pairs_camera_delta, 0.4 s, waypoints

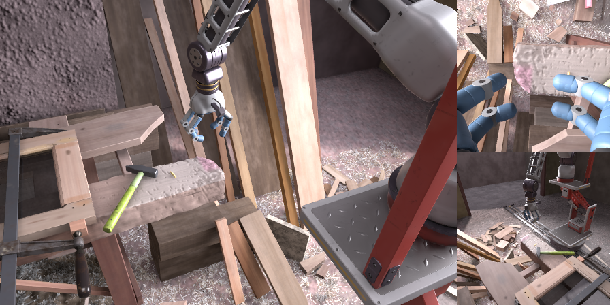R -63 -51 1120, -4 78 62, -86 29 -42, 52, tips 18 -39 140, 18 29 131, -18 29 131, -18 -29 131. Base. Camera 819, 5 -78 -63

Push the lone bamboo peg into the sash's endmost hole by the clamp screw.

position x=-79 y=+77 z=+17 rotation rx=+0.0 ry=-0.5 rz=+0.0 grip=-23 thumb thumb_x=+0 thumb_y=+14 thumb_z=-9 index index_x=+0 index_y=-11 index_z=+0 middle middle_x=+0 middle_y=-11 middle_z=+0 ring ring_x=+0 ring_y=+11 ring_z=+0 | base forward=+0 left=-1 turn_left=+0.0
